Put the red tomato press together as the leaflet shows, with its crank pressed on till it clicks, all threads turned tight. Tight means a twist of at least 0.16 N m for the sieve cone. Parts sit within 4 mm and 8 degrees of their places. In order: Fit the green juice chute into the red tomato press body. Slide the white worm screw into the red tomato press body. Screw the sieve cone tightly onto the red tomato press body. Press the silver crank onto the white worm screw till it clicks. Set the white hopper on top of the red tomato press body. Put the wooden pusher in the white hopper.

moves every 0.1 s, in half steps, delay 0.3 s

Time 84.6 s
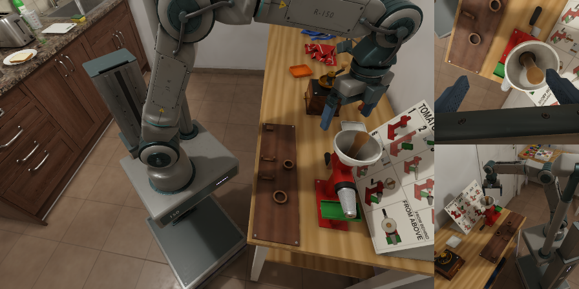C550 R569603353501600496594500533110e479532360

R471494505
R489498503
hold
hold
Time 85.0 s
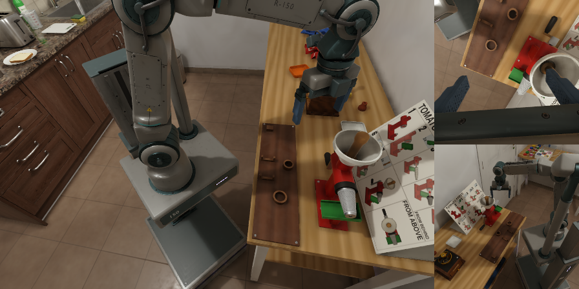C550 R556600355501600497594500533110e467529358

hold
hold
R500500500498500499500
hold
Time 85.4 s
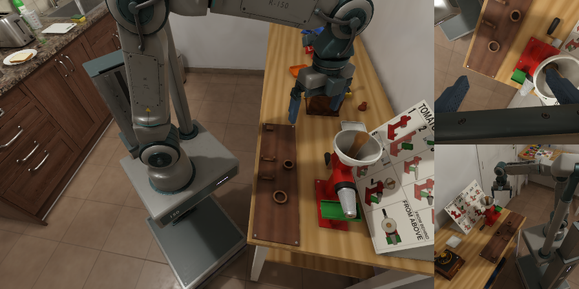C550 R555600356501600497594500533110e467529358

hold
hold
hold
hold
hold
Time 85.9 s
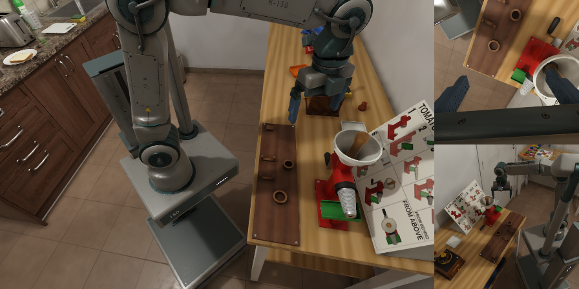C550 R555600356501600496594500533110e467529358

hold
hold
hold
hold
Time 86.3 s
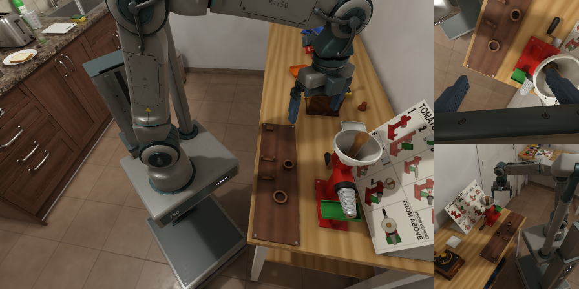C550 R555600356501600496594500533110e467529358

hold
hold
hold
hold
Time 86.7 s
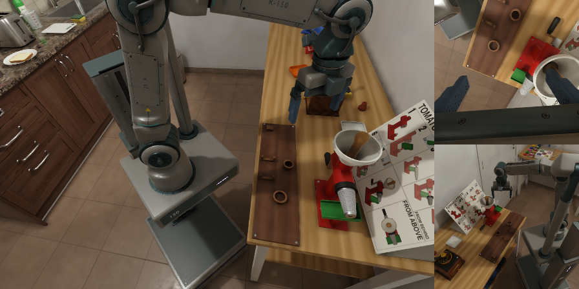C550 R555600356501600496594500533110e467529358

done
